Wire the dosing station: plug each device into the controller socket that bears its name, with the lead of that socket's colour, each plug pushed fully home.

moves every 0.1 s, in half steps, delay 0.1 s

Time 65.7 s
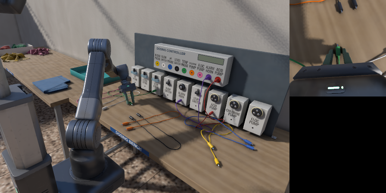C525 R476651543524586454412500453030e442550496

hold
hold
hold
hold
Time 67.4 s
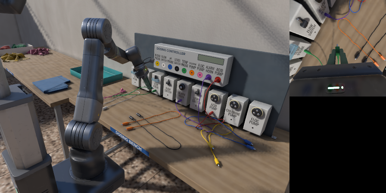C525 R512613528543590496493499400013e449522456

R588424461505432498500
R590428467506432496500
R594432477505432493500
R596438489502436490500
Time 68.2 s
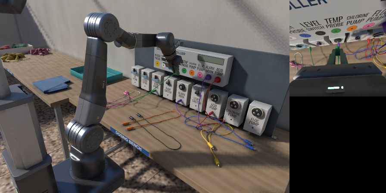C525 R548590522536586535569501427013e458518442

R513496510
hold
hold
hold
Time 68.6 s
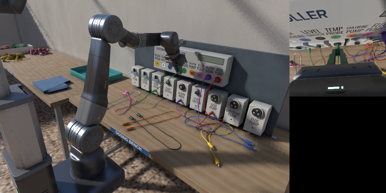C525 R551589524536586536571500430013e461520444

hold
hold
hold
hold
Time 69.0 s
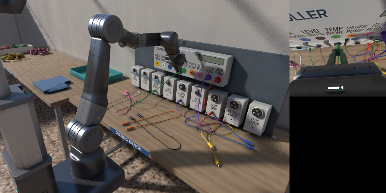C525 R551589524536586536571500429013e461520444

R496498498
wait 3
R504498506
R512498514
R516500518
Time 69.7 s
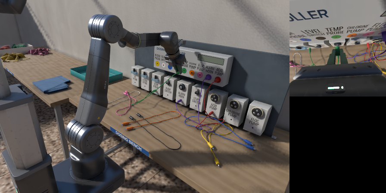C525 R551589525536586536571500429013e462521446

R517500516503498499500
R512498512
R511496511
R512498512
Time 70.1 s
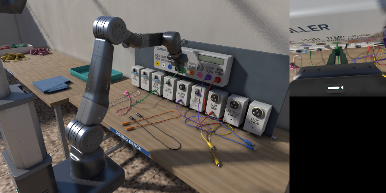C525 R554589529536586537571500430013e464522448

R513500514
R515500515
R516500518
R515502515
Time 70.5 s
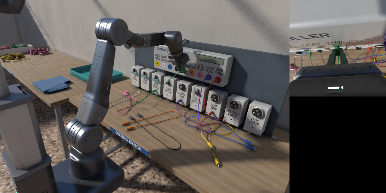C525 R556589531535587536571500430013e466523451

hold
hold
R507500505
R500500500503500497517
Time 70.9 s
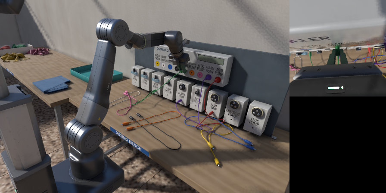C525 R556589531534587536571500430013e467524452

R498500499
R500500500501500498500
hold
hold
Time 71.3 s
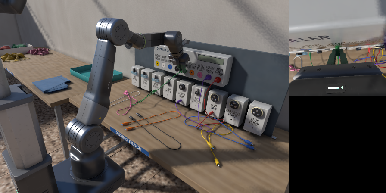C525 R556589531535586536571500430019e466523451

R497498497
hold
hold
hold
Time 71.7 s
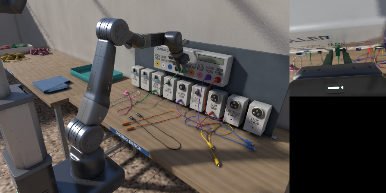C525 R556589531536586536571500430030e466523451

R494486493500500500494
R487470484
R480450465
R475444446498498499500
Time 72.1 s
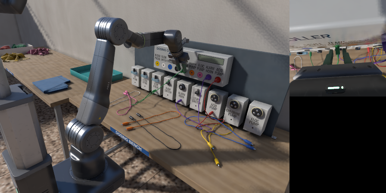C525 R555585529536586536571500430026e463521447

R474468417496494500500
R477506395494494504500
R487548392491494505500
R493580404491492507500
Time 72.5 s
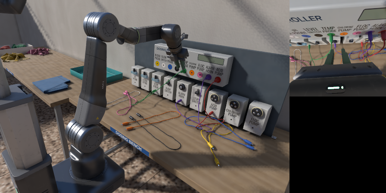C525 R550581513534587535573499432024e457517437

R499598415491492507500
R504604419491494505500
R507610427491494505500
R509612439491492505500
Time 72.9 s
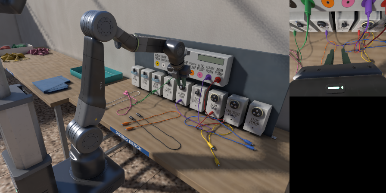C525 R550604492528591531578498437024e459517433

R515618459493492506500
R522620479492490508500
R520610498489490511500
R514592508486492512500
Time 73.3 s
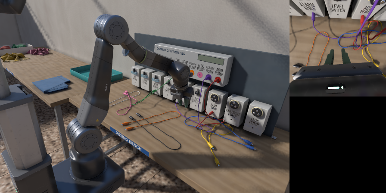C525 R554626484522594528581499442024e469520438

R508564512490494509500
R503540508496496505500
R501518503
R500504500500500500500
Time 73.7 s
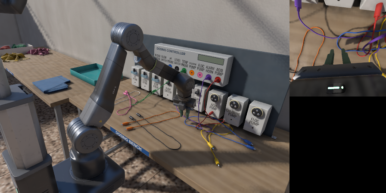C525 R556642486514597522584500446024e481527446

hold
hold
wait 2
R502506505
R506514511
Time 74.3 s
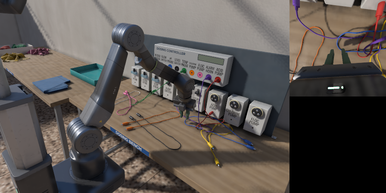C525 R557643487514597522584500446024e482528447

R511526520
R513534521
R509534515
R503524508
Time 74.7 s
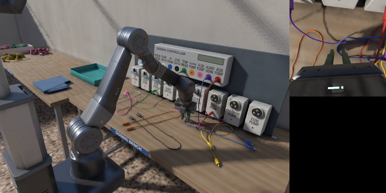C525 R559649490514597522584500446024e486531450

R499510502
hold
hold
R498500499500500500476
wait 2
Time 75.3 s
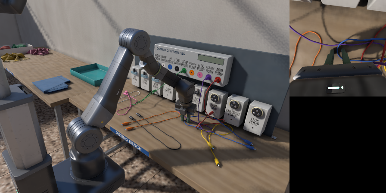C525 R560652491514597522584500446024e487533452

hold
hold
hold
hold
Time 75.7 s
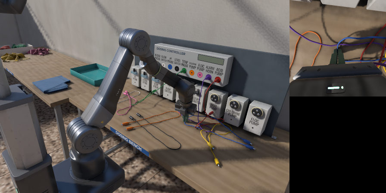C525 R560652491514597522584500446002e487533452

hold
R487496499
R473490497
R458482497
R447478497
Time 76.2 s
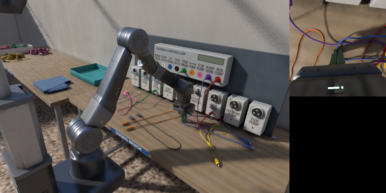C525 R554650491514597522584500446002e484530450

R440480494
R434482492
R431486493
R433490493
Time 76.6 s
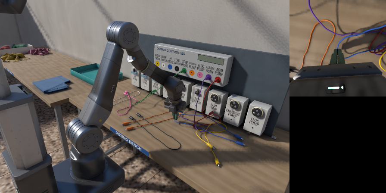C525 R543647490514596522584500446002e476526448

R433492493
R431494493
R432496491
R432498491
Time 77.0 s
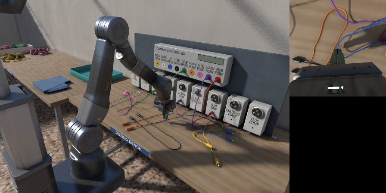C525 R528645488514597522584500446002e466521444

R431500493
R431500493
R431498493
R433498493
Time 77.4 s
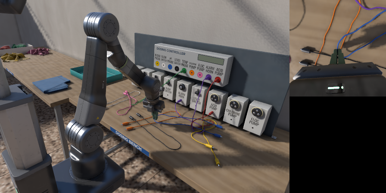C525 R513645487514596522584500446002e458518440

R433500493
R433500493
R434498492
R439498491
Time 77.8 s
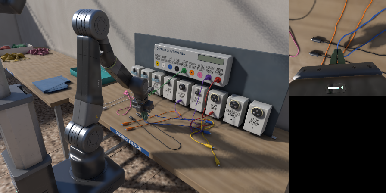C525 R499645485514597522584500446002e450516435

R450500494
R467500497
R483500499499500502500
hold
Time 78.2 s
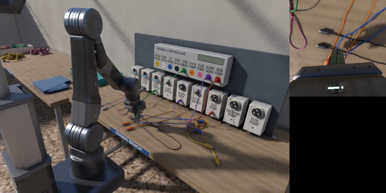C525 R490645484514597522584500446002e445514431

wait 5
R500500500
hold
hold
hold
R490500502
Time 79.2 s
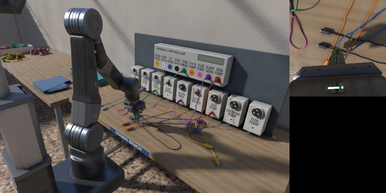C525 R489645485513597522584500446002e444514431

R479500504
R466498509
R455498514
R446500514
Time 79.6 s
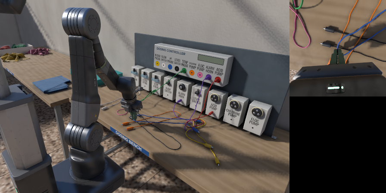C525 R484645486514597522584500446002e443514431

R442500514
R441502516
R442504514
R442506514
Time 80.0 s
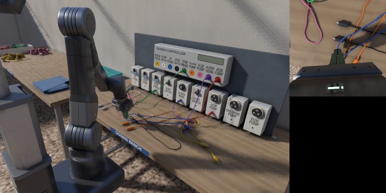C525 R470646490514597522584500446002e439514430

R442506514
R444510515
R445512516
R448514515
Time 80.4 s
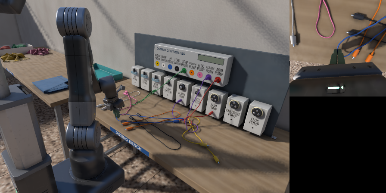C525 R459647493514597522584500446002e437514431

R453516513
R466514507
R479510504
R490504502
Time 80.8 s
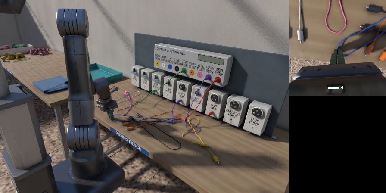C525 R450651496514597522584500446002e434515436

hold
hold
R501500498
hold
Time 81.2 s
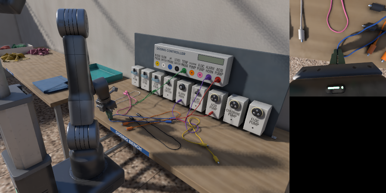C525 R449651496513597522584501446002e433515437

R501500498501500498528
hold
hold
hold
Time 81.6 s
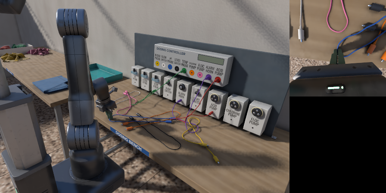C525 R449651496514597522584500446011e433515437

hold
hold
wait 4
R502498501
hold
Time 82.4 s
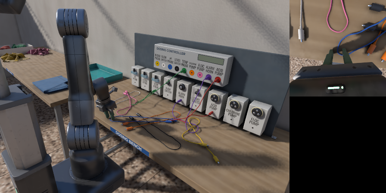C525 R449651496514597522584500446030e433515437

hold
R501498498
R503484499
R503466503
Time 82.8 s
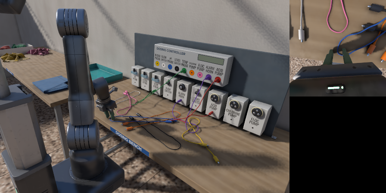C525 R450650496514597522584500446030e433515437

R503442514502496501500
R505430535503490499500
R514446573504478500500
R522474612507468499500
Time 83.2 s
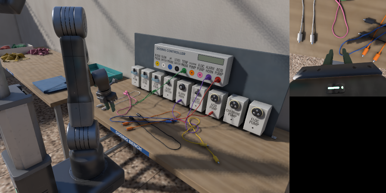C525 R451638502513596525587501451030e435514426

R525490630507464499500
R524492632509462499500
R525492630510464498500
R526496628512464497500
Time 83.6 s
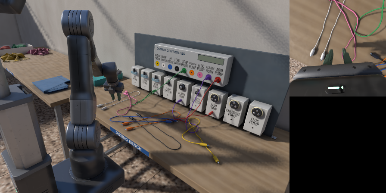C525 R456635529505594532597503476030e436516442

R526498628512462498500
R526498628513462499500
R526502628514464497500
R525504626514464497500
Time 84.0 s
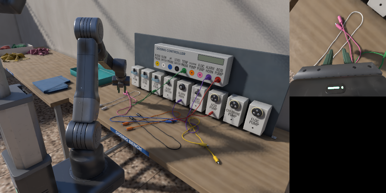C525 R462635558496591541600502504030e440524462

R526510609515464500500
R529516586516468503500
R520520556512478503500
R506520531506488501500
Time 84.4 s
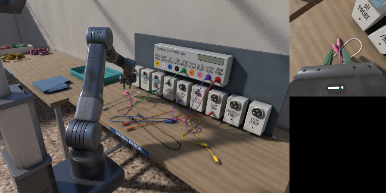C525 R468639581484587548595501530030e448536481

R499512513504496500500
R499502502
hold
hold
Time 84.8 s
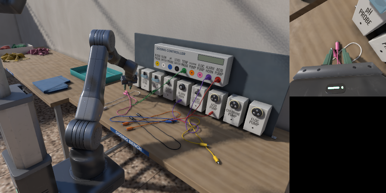C525 R468641583484586549595500531030e449538483

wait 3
R500498496
R500496496
R500496496
hold
R499498497
hold
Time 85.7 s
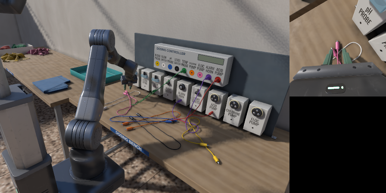C525 R468640583484586549595500531030e449537482

R499500502500500500494
R497504507498502499500
R493508517496502498500
R490512524496502498500
R490516528496504498500
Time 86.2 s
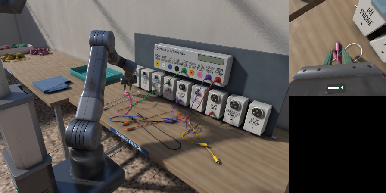C525 R467642585485587548595500531030e448539484

R488520528496504498500
R490522524496502498500
R493526521
R496524516
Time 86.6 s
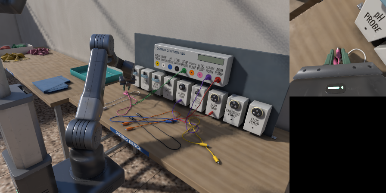C525 R464647592487588545596500528024e447546492

R495518511
R496512505
hold
hold
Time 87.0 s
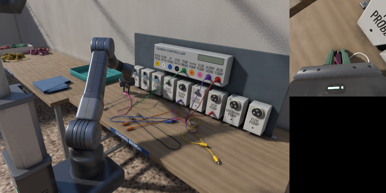C525 R464651595487588545596500528024e446548494

R501498498500502500494
hold
hold
hold
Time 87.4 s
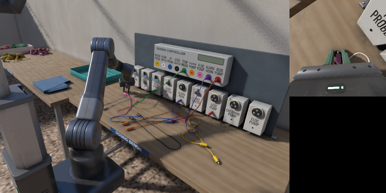C525 R464651595487588545596500528018e446548494

hold
R502498490
R503498482
R505498478
R506498481
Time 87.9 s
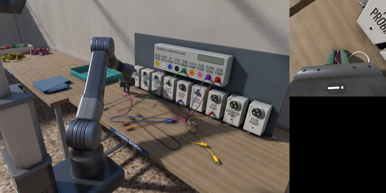C525 R464651592487588545596500528018e447546493

R506500481
R506500481
R504500486
hold
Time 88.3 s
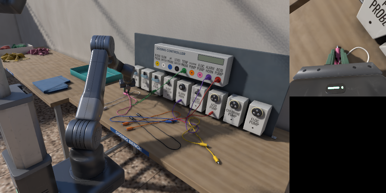C525 R465651590487588545596500528018e447545491

hold
R500500496500500500482
hold
hold
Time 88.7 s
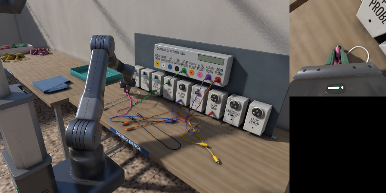C525 R465651589487588545596500528018e447545491

hold
hold
hold
hold
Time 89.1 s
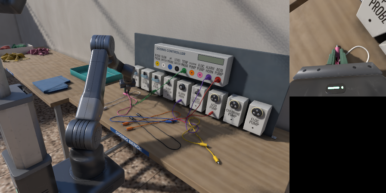C525 R465651589487588545596500528013e447545491

hold
R500486496
R500470489498502499500
R497456466495510496500
R496452438492520492500
R500448409493528491500
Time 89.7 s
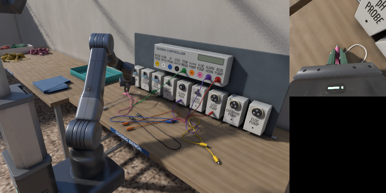C525 R465646586490589544597499525013e446541487

R512446394494532489500
R536438400497530492500
R558428416499524497500
R574422427501520503500
